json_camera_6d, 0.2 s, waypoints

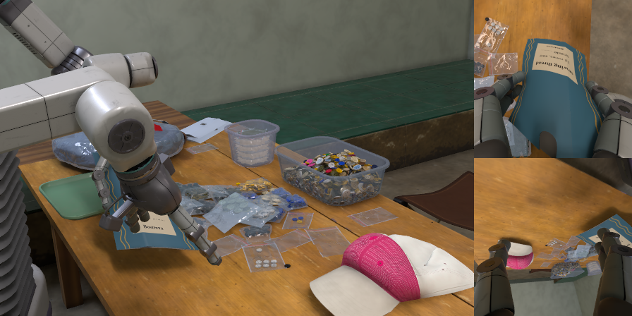R -93 115 916, 23 68 70, -79 -29 54, 126, tips 0 -75 146, 12 74 147, -12 74 147. L -188 67 1174, 27 96 -8, -87 21 -45, 93, tips 0 58 145, 12 -49 146, -12 -54 146. Camera 590, -4 -94 -34
{"right": {"position": [-0.093, 0.115, 0.916], "rotation": [-0.570, 0.676, -0.468, -0.790, -0.292, 0.539], "gripper": 0.126, "thumb": [0.000, -0.075, 0.146], "index": [0.012, 0.074, 0.147], "middle": [-0.012, 0.074, 0.147]}, "left": {"position": [-0.188, 0.067, 1.174], "rotation": [0.415, -0.191, -0.890, -0.869, 0.206, -0.449], "gripper": 0.093, "thumb": [0.000, 0.058, 0.145], "index": [0.012, -0.049, 0.146], "middle": [-0.012, -0.054, 0.146]}}

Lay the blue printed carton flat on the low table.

{"right": {"position": [-0.095, 0.121, 0.907], "rotation": [-0.447, 0.695, -0.563, -0.859, -0.159, 0.486], "gripper": 0.126, "thumb": [0.000, -0.075, 0.146], "index": [0.012, 0.074, 0.147], "middle": [-0.012, 0.074, 0.147]}, "left": {"position": [-0.187, 0.102, 1.165], "rotation": [0.398, -0.190, -0.897, -0.880, 0.198, -0.432], "gripper": 0.076, "thumb": [0.000, 0.053, 0.146], "index": [0.012, -0.048, 0.146], "middle": [-0.012, -0.049, 0.147]}}
